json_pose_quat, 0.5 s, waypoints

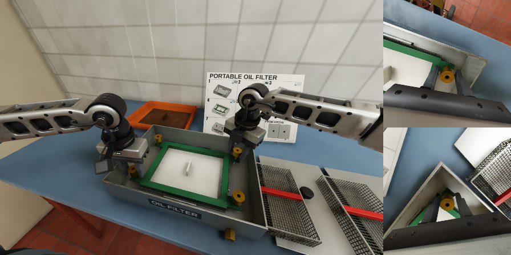R 474 -20 64, 0 0 -100, -52 -86 0, 39. L 292 272 64, 0 0 -100, -19 98 0, 39. Base. Head 19 36. Camera 123 28 400, 77 26 -58, 32 -95 0
{"right": {"position": [0.474, -0.020, 0.064], "rotation": [0.001, -0.963, 0.269, 0.001], "gripper": 0.039}, "left": {"position": [0.292, 0.272, 0.064], "rotation": [0.000, 0.093, -0.996, -0.002], "gripper": 0.039}, "base": [0.000, 0.000, 0.000], "head": [0.331, 0.620]}

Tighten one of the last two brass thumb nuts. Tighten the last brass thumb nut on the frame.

{"right": {"rotation": [0.001, -0.954, -0.301, 0.002]}, "left": {"rotation": [0.002, 0.603, -0.798, -0.002]}}
